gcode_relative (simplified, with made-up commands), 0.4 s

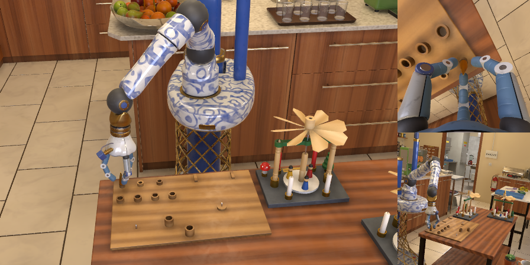R 538 -208 47, 13 -5 -99, -80 -60 -8, 28, tips 0 -21 147, 21 12 146, -19 11 147. Base. Camera 1608 121 901, -84 -7 -53, -8 100 0

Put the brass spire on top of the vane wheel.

G91 G1 X0.4 Y-0.2 Z-4.9 A0.0 B0.0 C0.0 S15.6
M100 (thumb) 0.0 6.0 0.0
M100 (index) -2.7 -2.0 0.0
M100 (middle) 4.4 -2.5 0.1
